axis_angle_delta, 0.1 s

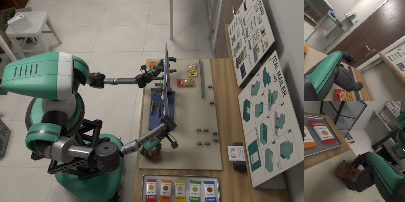R 509 -142 828, -1 0 -100, -89 -45 1, 52, tips 15 11 124, 23 78 125, 6 78 125, -10 41 64, -21 39 58. L 624 365 939, 100 1 0, 1 -100 -2, 65, tips 15 -6 124, 24 -86 125, 6 -87 125, -10 -41 66, -21 -39 59. Base. Camera 627 -689 2079, -9 57 -82, 100 5 -7

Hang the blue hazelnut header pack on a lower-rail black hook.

right position: 0.0 0.1 2.8; rotation: 0.27 -0.79 -0.55 0.5; gripper: 3.7; thumb: 0.1 1.3 -0.1; index: -0.1 -0.7 0.0; middle: 0.0 -0.5 -0.1; ring: 0.0 0.0 -0.3; little: 0.1 0.1 -0.2
left position: 0.0 0.0 0.0; gripper: 6.5; thumb: 0.0 -0.1 0.0; index: 0.0 0.0 0.0; ring: 0.0 0.0 -0.1; little: 0.0 0.0 0.0
base: 0.0 0.0 0.0
